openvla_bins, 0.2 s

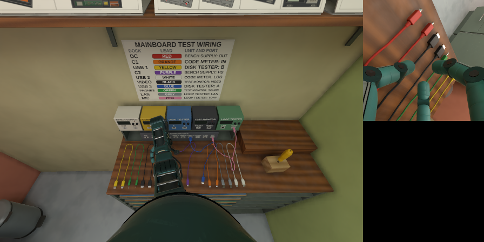R -138 232 796, -35 91 23, -81 -17 -56, 29, tips 0 -23 152, 19 11 152, -20 11 153. Base. Head 0 50. Camera 837, 0 -64 -77

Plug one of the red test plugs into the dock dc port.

133 152 117 116 124 83 49 128 128 128 128 128 128 128 128 128 128 128 128 128 128
